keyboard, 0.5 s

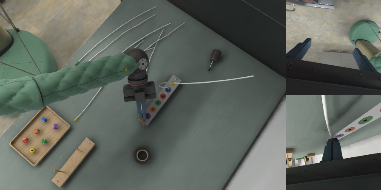R 18 1094 244, 12 67 -74, 99 -5 12, 2. L -223 814 1036, 0 100 0, -71 0 -71, 110. Camera 1135, 2 96 28, 100 -2 0

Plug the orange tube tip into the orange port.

R> a2 r8 s25 x2
